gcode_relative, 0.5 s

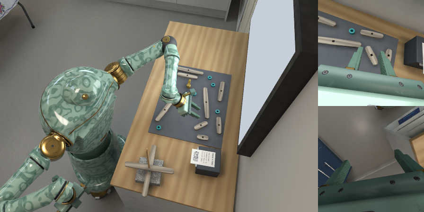R 338 -366 121, 0 0 -100, 9 100 0, 110. L 595 291 124, 67 29 -68, 38 -92 -2, 40. Base. Camera 770 -401 1239, -28 47 -84, 87 49 -1

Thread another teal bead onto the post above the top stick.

T2 G91 G1 X57.8 Y95.8 Z-27.3 A0.5 B-1.3 C1.0 S39.6
